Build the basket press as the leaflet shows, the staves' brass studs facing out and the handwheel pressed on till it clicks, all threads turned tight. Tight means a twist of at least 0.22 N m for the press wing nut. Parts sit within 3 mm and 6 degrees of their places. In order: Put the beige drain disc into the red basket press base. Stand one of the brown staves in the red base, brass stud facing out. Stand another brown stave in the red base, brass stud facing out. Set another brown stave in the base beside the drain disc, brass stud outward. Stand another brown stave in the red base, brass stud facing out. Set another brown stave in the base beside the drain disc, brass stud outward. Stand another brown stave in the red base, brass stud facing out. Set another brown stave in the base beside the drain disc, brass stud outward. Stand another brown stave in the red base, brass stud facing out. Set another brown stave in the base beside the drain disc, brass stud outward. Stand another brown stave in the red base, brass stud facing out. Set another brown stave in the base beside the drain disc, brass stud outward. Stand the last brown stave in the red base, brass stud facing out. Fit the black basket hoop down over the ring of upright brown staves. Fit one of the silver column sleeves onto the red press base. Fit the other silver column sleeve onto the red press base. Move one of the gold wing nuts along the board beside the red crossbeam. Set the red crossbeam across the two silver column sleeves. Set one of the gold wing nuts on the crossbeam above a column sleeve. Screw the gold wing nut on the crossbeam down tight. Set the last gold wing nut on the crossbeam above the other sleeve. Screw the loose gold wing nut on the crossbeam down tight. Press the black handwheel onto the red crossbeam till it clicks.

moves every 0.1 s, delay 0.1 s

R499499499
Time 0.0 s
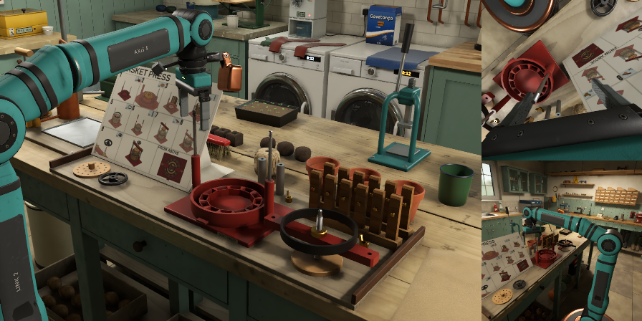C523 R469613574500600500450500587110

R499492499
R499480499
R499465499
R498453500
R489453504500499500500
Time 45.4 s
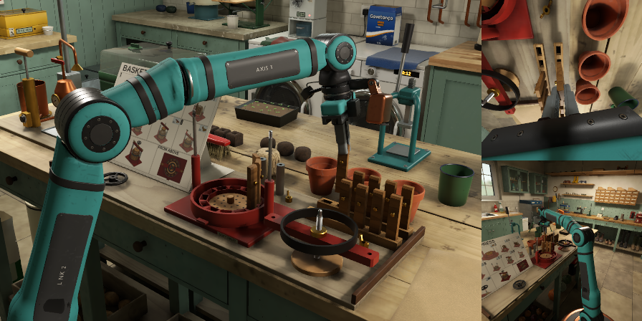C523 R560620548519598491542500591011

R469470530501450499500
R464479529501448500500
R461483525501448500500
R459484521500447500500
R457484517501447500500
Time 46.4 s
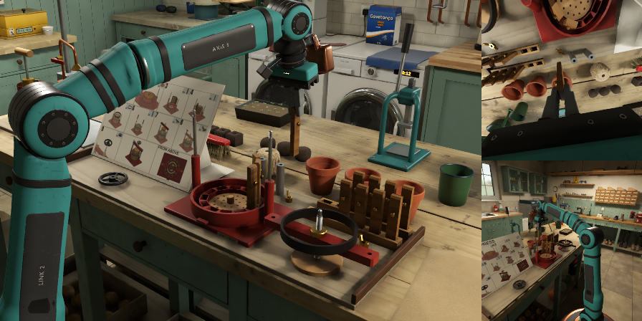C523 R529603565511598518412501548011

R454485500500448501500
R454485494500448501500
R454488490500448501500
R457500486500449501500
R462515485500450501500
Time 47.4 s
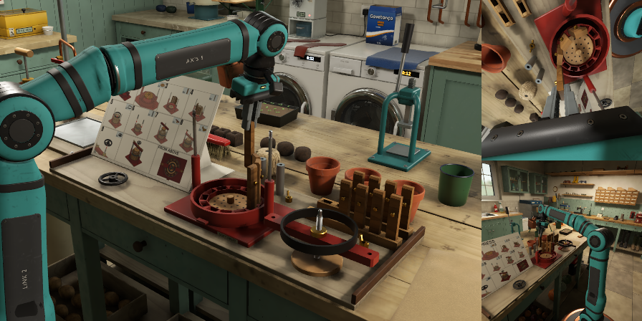C523 R503614560486598516428501430011

R498534498
R499519499
R499509499
hold
hold
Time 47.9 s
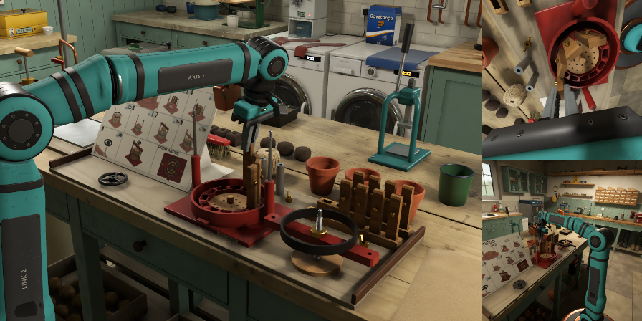C523 R503625559484598514437501422011

hold
R499499499
R499501499499499501500
R498503499
R499505500
R499506500
R499506499
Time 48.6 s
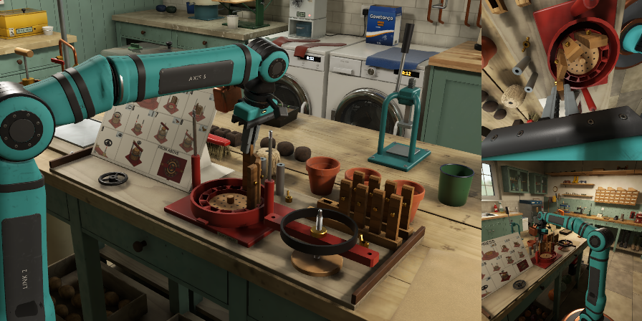C523 R502626559483598513438500422011

R499507499
R499507499
R499507499
R499506499
R499506499
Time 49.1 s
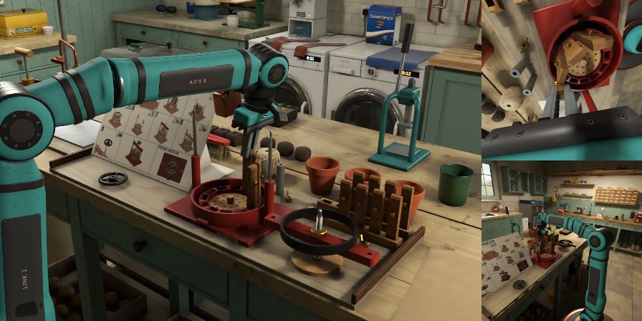C523 R502629559483598513438500422011

hold
hold
hold
R499499499500500500500
hold
hold
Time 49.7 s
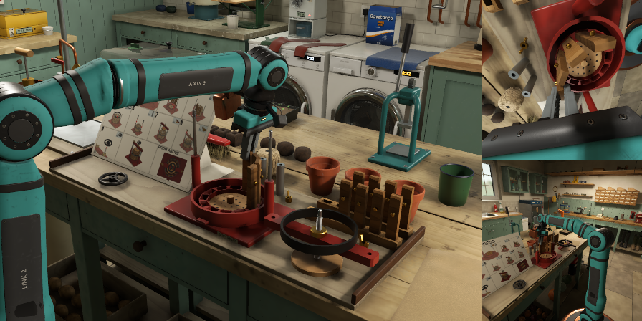C523 R502631559483598513438500422011

hold
R499499500500500500511
hold
hold
R500499499
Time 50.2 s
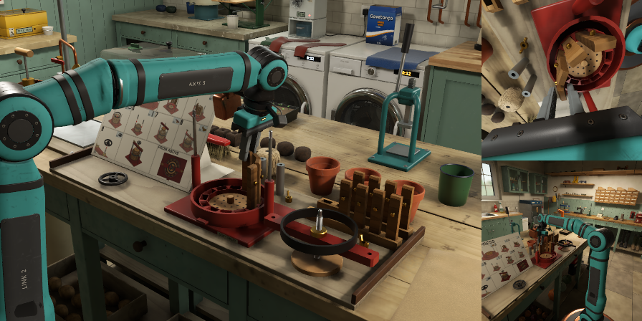C523 R502631559484598513438500422022

R500498499
R500491499
R500483499
R504475496499500499500
R510473493498500499500
R526475484497500496500
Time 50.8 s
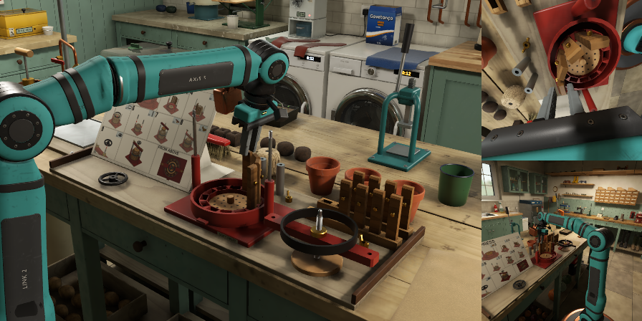C523 R503626559484598513438500422022

R542479475495500494512
R559485466493500490500
R570489460491501488500
R575494456490501487500
R577498455490501487500
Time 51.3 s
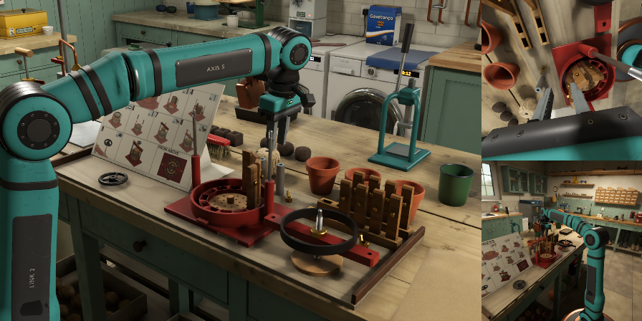C523 R525619547496600504437500422034

R577503455492500489500
R575508457494500493500
R566514462
R554519469
R535521479
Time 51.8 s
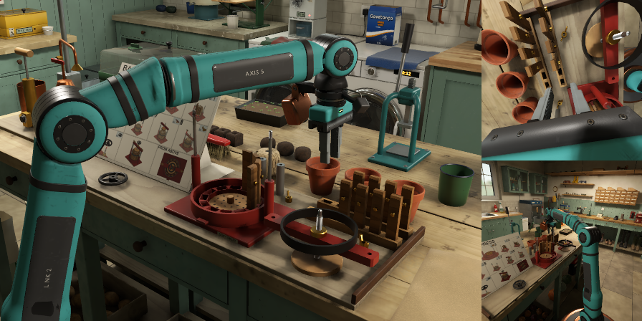C523 R552622532504600497437500422034

R519520488
R507514495
R501508498500500499500
hold
R499500500
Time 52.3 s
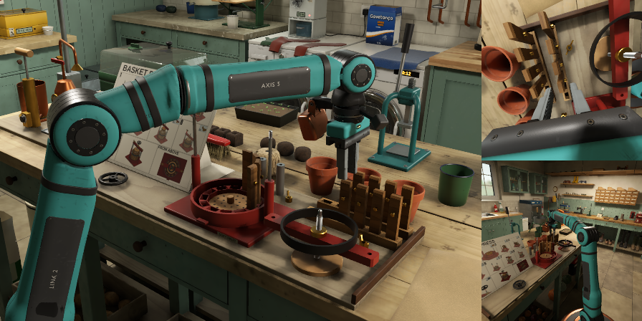C523 R559628528505600496437500422034

hold
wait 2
R499505501
R499512502499500500500
R499518502
R499520502
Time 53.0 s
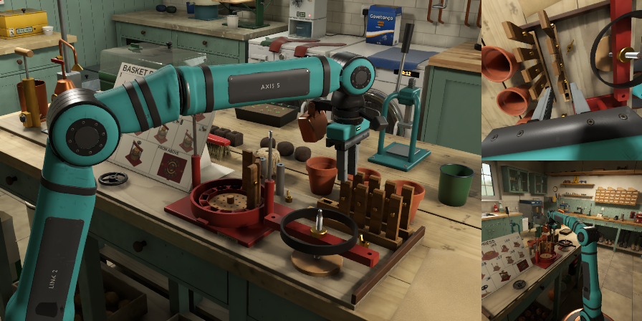C523 R559630528505600496437500422034

R499516501
R499512500500500499466
R499506500
hold
hold
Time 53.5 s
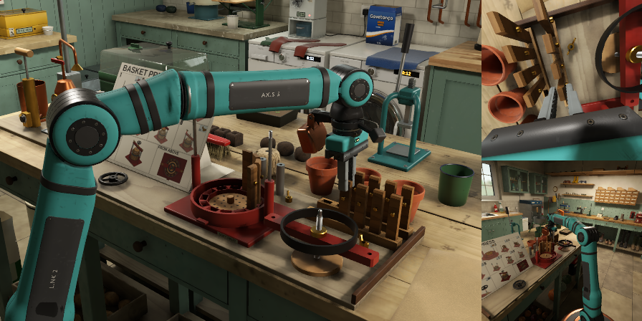C523 R559636528506600495437500422011

R499499500
R499489500
R499476500500501500500
R498455500500507500500
R496439500500515500500
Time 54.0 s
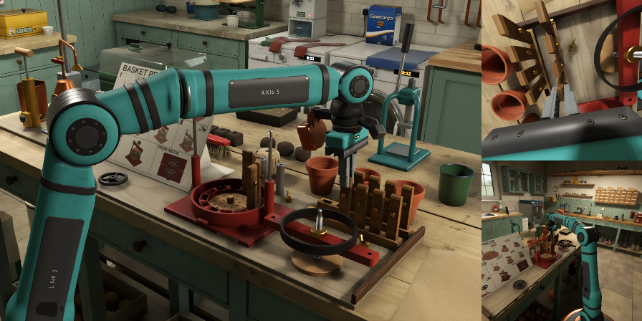C523 R559633529506600495437500423011

R492430502500525500500
R487428505500533500500
R477433511500539500500
R467440516500542500500
R457452521500544500500
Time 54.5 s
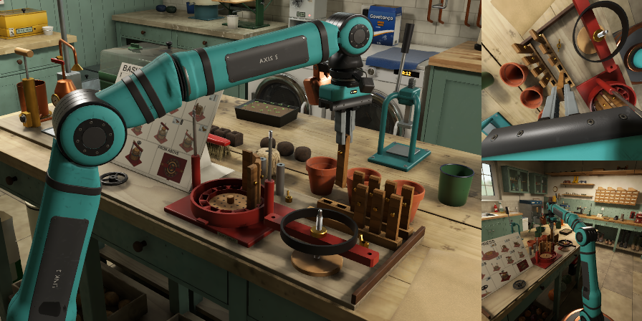C523 R555607530504600494412500452011

R450462524500545500500
R447470527500546501500
R446474527501547501500
R446475527501547500500
R447475527501547500500
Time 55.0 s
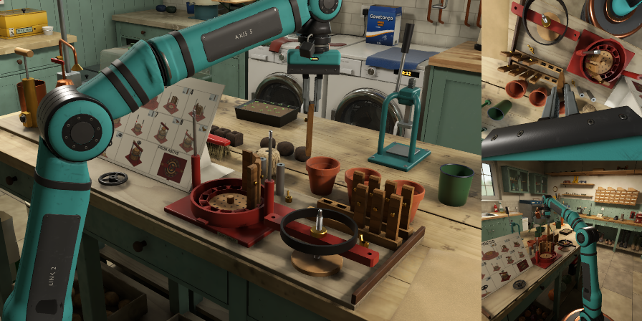C523 R535593540499600493401500512011

R448475527500548500500
R448475527501548500500
R448475527502548499500
R448475527504546498500
R449477526503544498500
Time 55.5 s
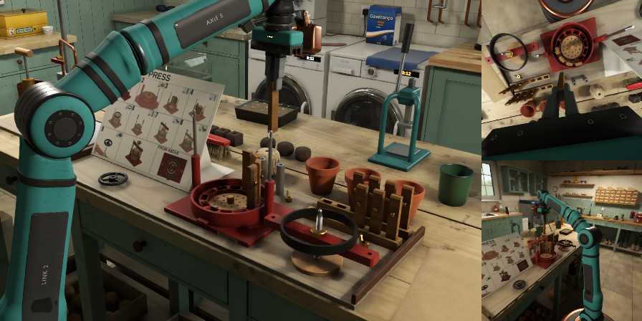C523 R515583551496600496429500570011

R453485525503540499500
R459504521500538502500
R466524517499537504500
R475547512498537504500
R483562508499537502500
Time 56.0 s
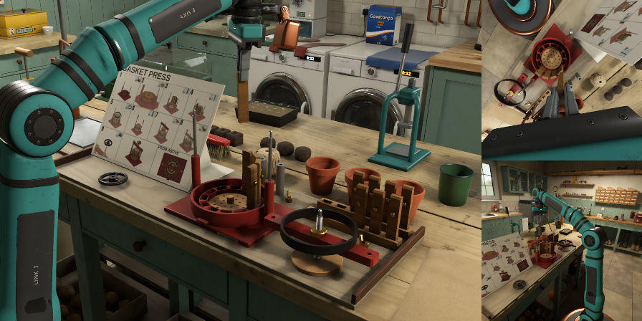C523 R498583560494600500476499597011

R490573504500533501500
R494579502500527500500
R497577500500517500500
R498570500
R499553499
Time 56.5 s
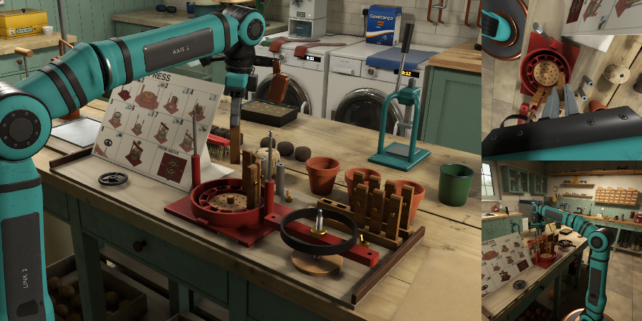C523 R495613562493600501514500599011

R499536499
R500519499
R499508499
hold
hold
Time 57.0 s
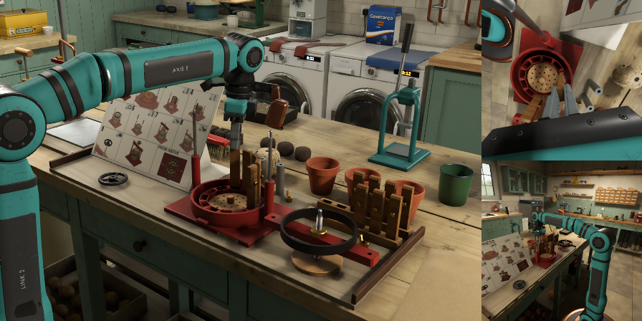C523 R495625562493600501516500599011

hold
R500500499
R500502499
R500505499500499500500
R500506499
R500507499
R500506499
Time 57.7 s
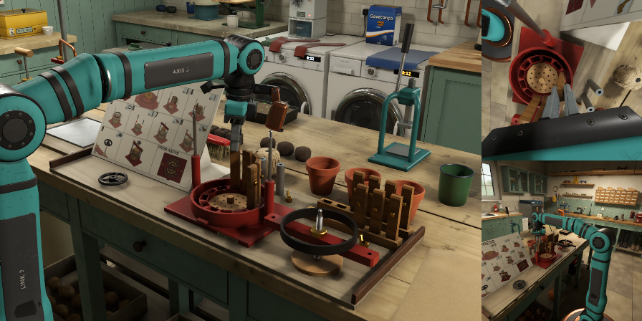C523 R495627562493600501515500599011

R499506499
R499506499
R499506499
R500506499
R500505499
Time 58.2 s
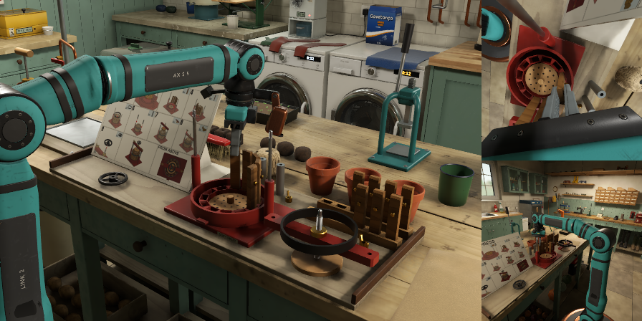C523 R495630562493600501515500599011

hold
R499501499
hold
hold
R499499499
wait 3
R500499499500500500511
hold
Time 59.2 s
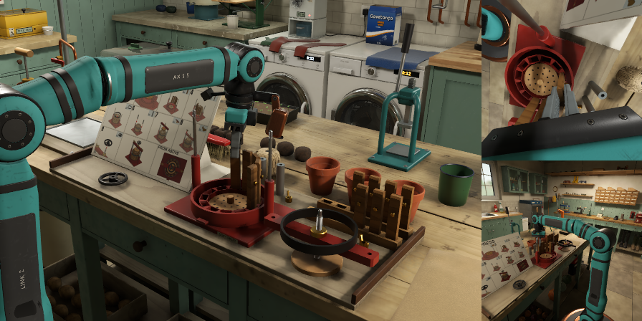C523 R495631562493600501515500599011

hold
hold
R499495499
R499486499
R501478498500498500500
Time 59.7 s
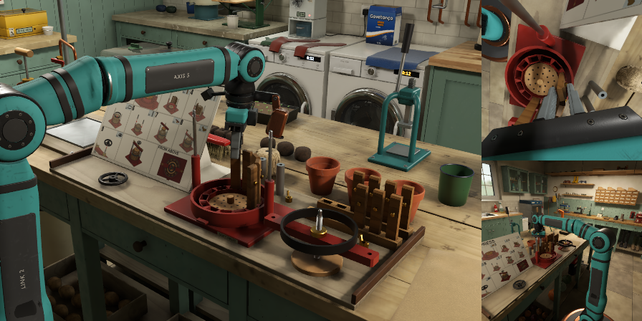C523 R495630562493600501515500599022

R508474496500493500500
R518475493500485499500
R531481489500475499500
R541486486500465499500
R547491484501457499500
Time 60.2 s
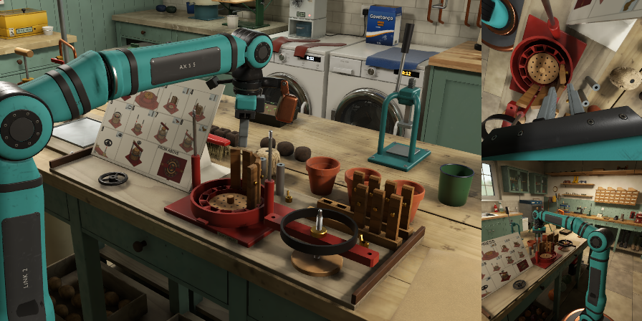C523 R501622560494600500497500600022

R549495483501453499512
R547497483501450498500
R545498484501449498500
R543499485501448498500
R542500486501448498500
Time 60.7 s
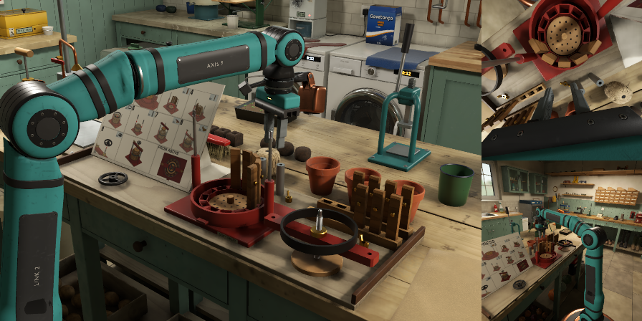C523 R522620554496600498432499573034

R542501486501448498500
R541501486501448499500
R542501486501448499500
R542501487501448499500
R542502486501448499500
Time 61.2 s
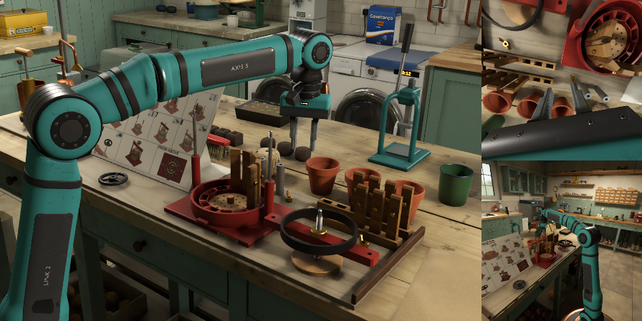C523 R537621549499600498401500517034

R543503486501449500500
R545504485501449500500
R547506485501451500500
R548507485501454500500
R545508485501460500500
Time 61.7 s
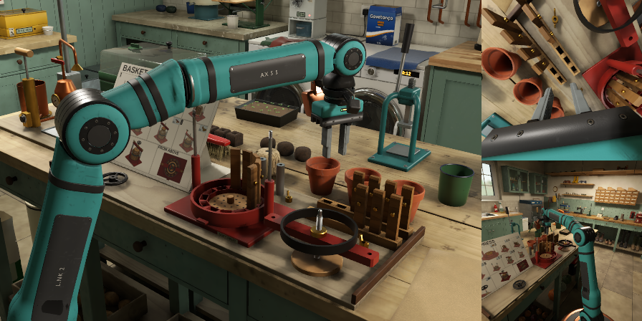C523 R557623543501600500417500445034

R537509488501469500500
R526510491500479500500
R514510495500489500500
R505509497
R501506499
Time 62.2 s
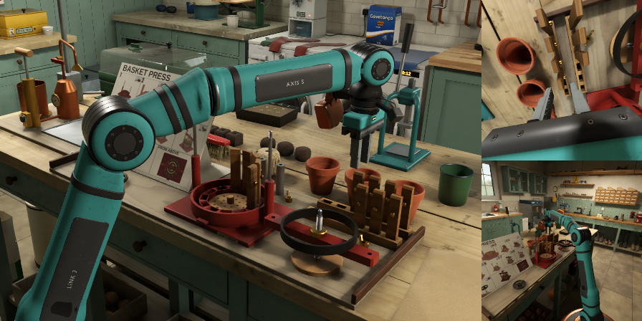C523 R568627540500600501436501423034

R499502500
hold
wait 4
R498498501
hold
hold
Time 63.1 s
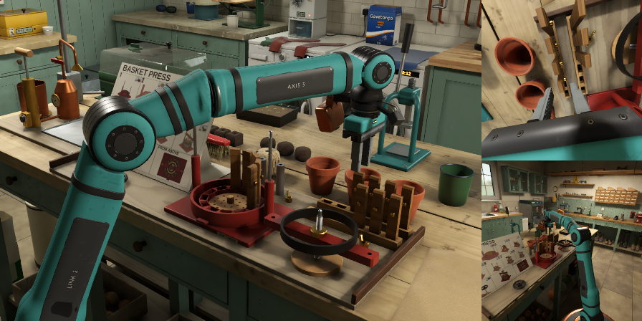C523 R568628540500600501437500423034

hold
hold
R499505500500499500500
R499512501499499500500
R499519502
R499520502
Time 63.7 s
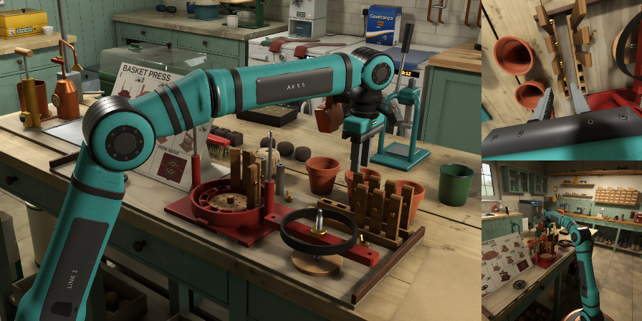C523 R568630540500600500437500422034

R498517501
R498512500500500500466
R499507499
hold
hold
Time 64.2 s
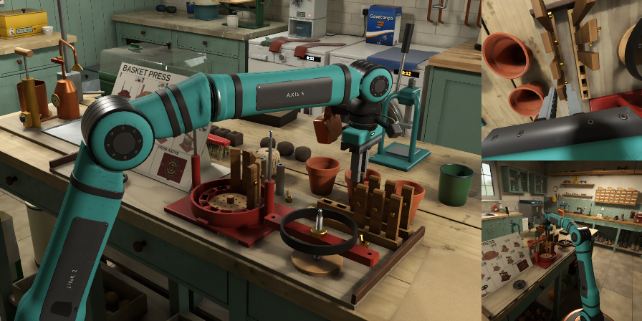C523 R568636540500600500437500422011

R499499500
R499490500
R499477500
R499459499
R497448500500502499500
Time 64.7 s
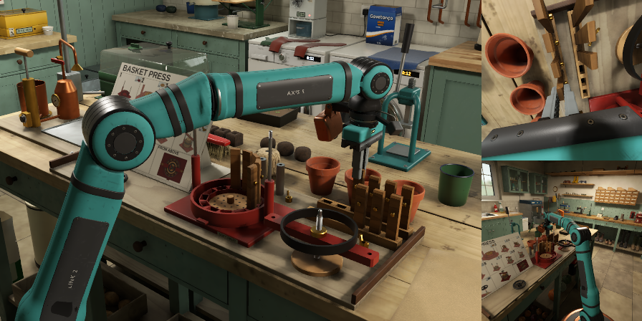C523 R568633540500600500437500422011

R487445502500508499500
R475447506500517500500
R460452509500527500500
R450457512500535500500
R444464514500540500500
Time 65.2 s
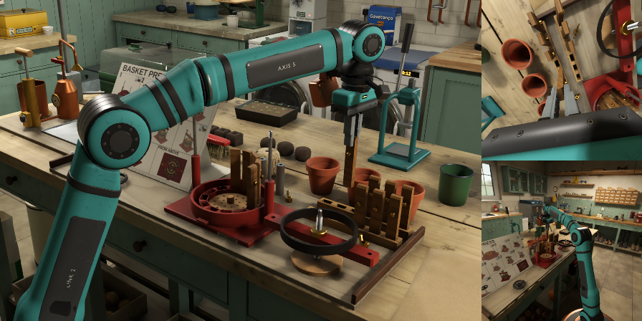C523 R560613542500600500424500436011

R442467515501543500500
R442472515501545500500
R443474514501546500500
R444477514501547500500
R444479514500547500500
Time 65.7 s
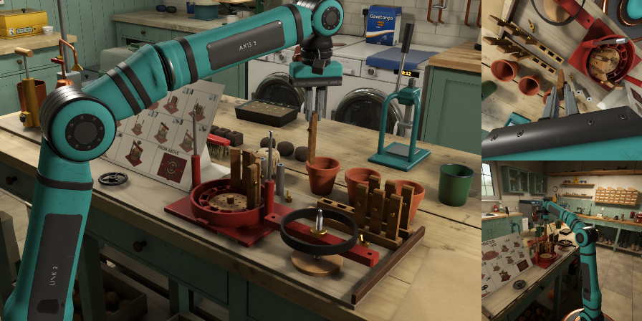C523 R538601548500600500401500490011

R444480514500547501500
R443481514500547501500
R442483514501547500500
R440484515501546500500
R437486515501545500500
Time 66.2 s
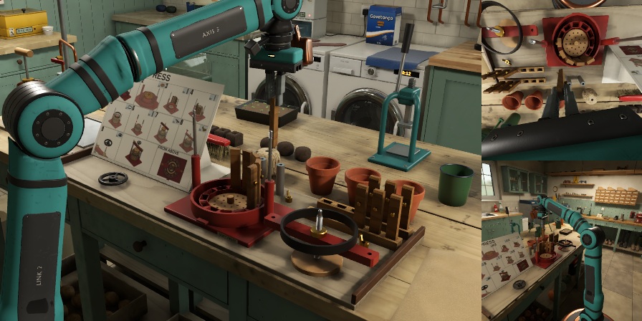C523 R516594554500600500415500552011

R436489516500544500500
R437495516500539500500
R441503514500534500500
R455516511500524500500
R471529506501516501500
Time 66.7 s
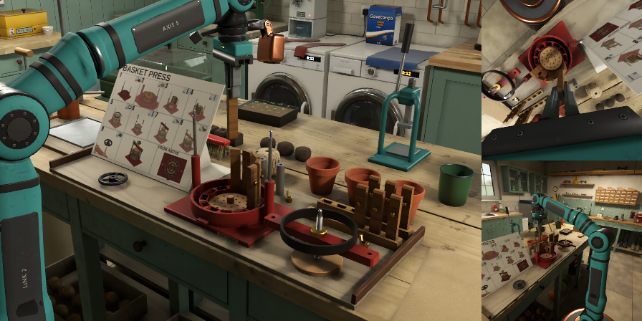C523 R492592560501600500454500589011

R486548503501509501500
R494562500
R498569499
R499565499
R499551499
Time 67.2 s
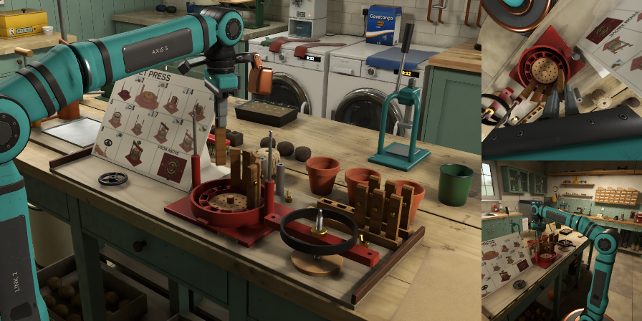C523 R487613562500600501465499594011

R499535499
R499519499
hold
R500502499
hold
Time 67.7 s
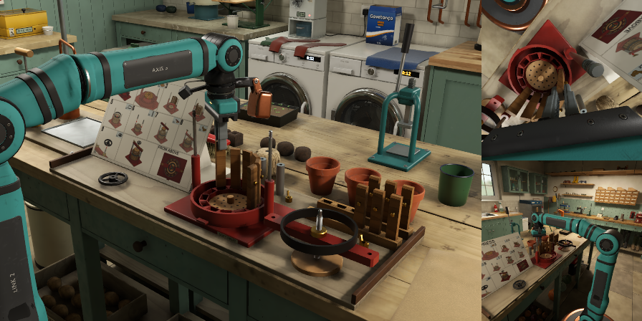C523 R486625562500600501465499594011

hold
hold
hold
hold
R500499498
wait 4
R499498499499499500500
R500498499
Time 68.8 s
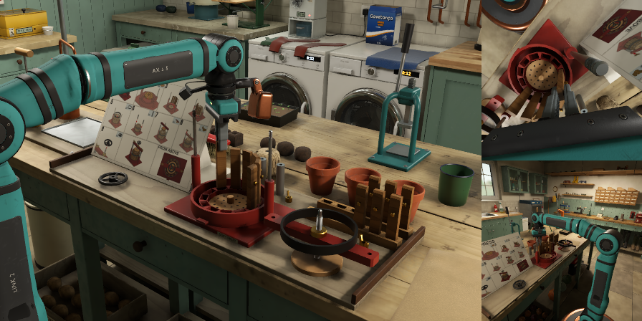C523 R487625561500600501465499594011

R500500499
R501502499
R500505499
R500506499
R499506500
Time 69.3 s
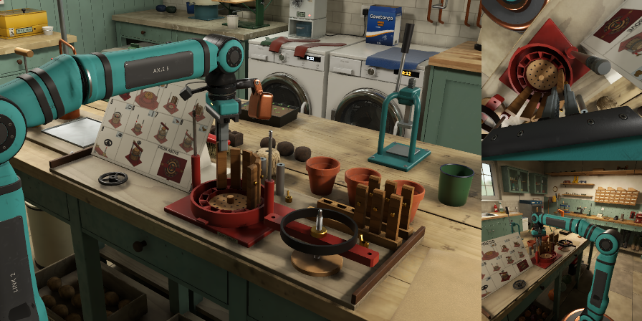C523 R487626561500600500464500593011

R499506500500500499500
R499506500
R499506499
R499506499
R500506499
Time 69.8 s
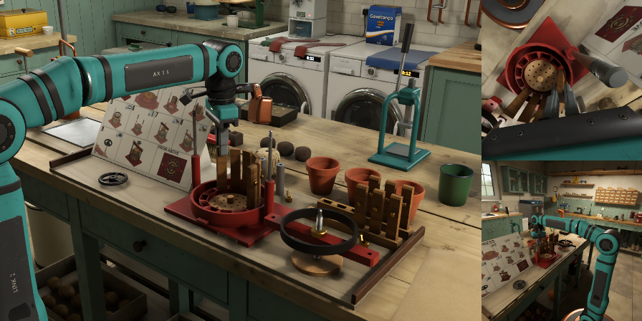C523 R487629562501600500464500593011

R500505499
hold
hold
hold
R499500499500500500511
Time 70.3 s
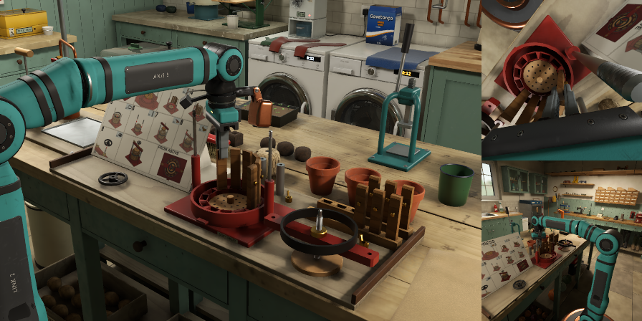C523 R487631562500600500464500593011

hold
hold
hold
R499493499
R499482499
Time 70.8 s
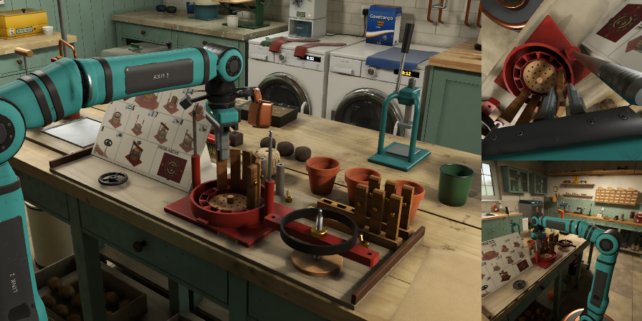C523 R487631561500600500464500593022

R503467497500496499500
R510452494501489497500
R523448488503479495500
R539453481504471493500
R551465475506464492512
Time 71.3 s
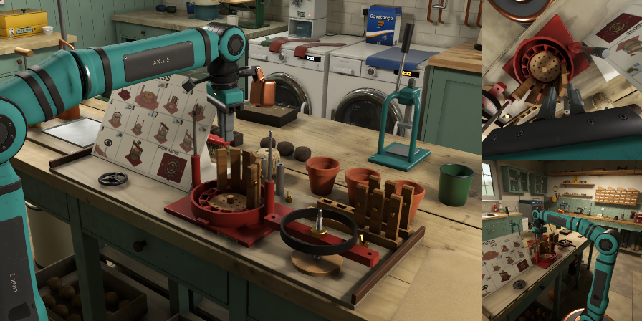C523 R491617560503600502452500588022

R559478472507460492500
R560488472508458492500
R558495472509456492500
R556500473511455493500
R554504473512455495500
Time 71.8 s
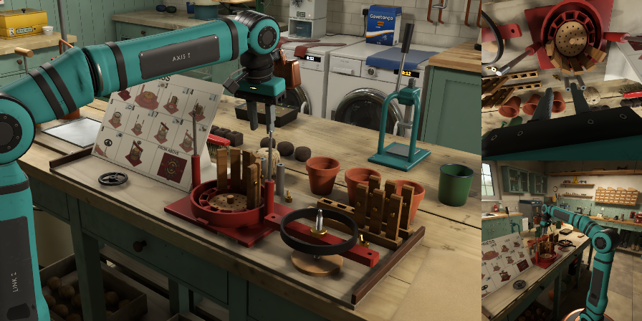C523 R514610550509598516413500549034

R553507474512455496500
R552508474512455498500
R551510474512454499500
R551512473512454501500
R551514472512455502500
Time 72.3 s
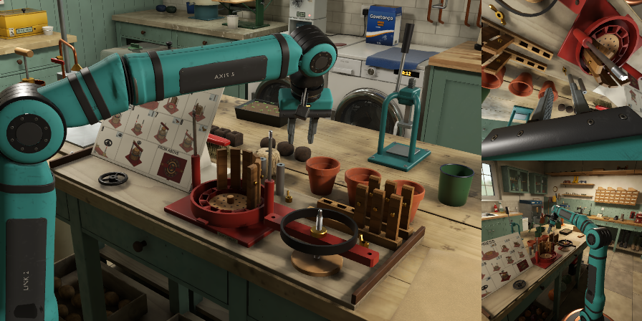C523 R537613538494593536402500482034

R552516471511456504500
R552518470510459505500
R553521469509462506500
R548522471507467506500
R540523476505474505500
